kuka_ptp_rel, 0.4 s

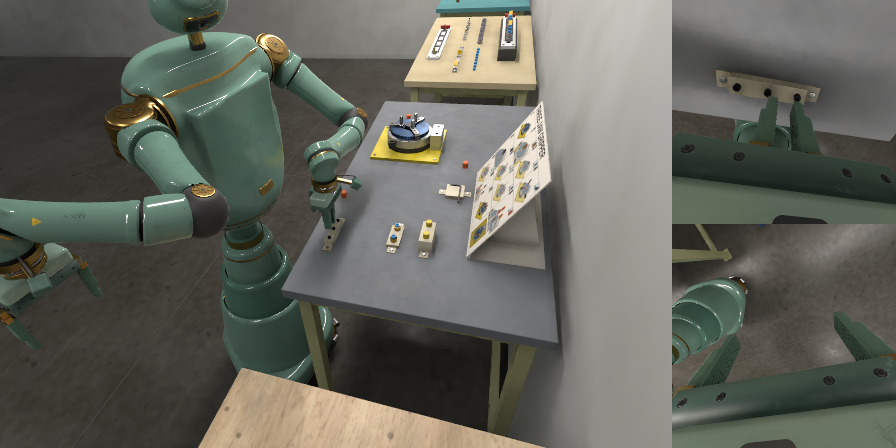R joints 83 17 77 118 38 139 -7, 162 -580 274, 0 0 -100, 0 -100 0, 110. L joints 50 19 -76 112 96 -128 136, 322 33 65, -1 0 -100, 13 -99 0, 17. Torso joints 418. Base. Camera 844 -730 805, -43 65 -63, 87 48 -10

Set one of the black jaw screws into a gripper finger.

R: PTP_REL {A1 -0.01, A2 0.04, A3 0.01, A4 -0.09, A5 0.01, A6 0.02, A7 0.03}
L: PTP_REL {A1 -0.63, A2 -3.72, A3 -0.85, A4 -3.66, A5 -2.28, A6 0.77, A7 1.68}
